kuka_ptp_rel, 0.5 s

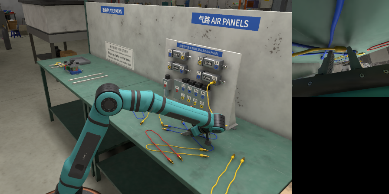R joints 7 20 93 41 99 -129, 749 59 871, -35 70 -62, -90 -44 0, 33. Base. Camera 214 -944 1597, 25 88 -41, 96 -28 0

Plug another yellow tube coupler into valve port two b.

PTP_REL {A1 0.11, A2 0.09, A3 0.43, A4 -0.11, A5 -0.32, A6 -0.42}
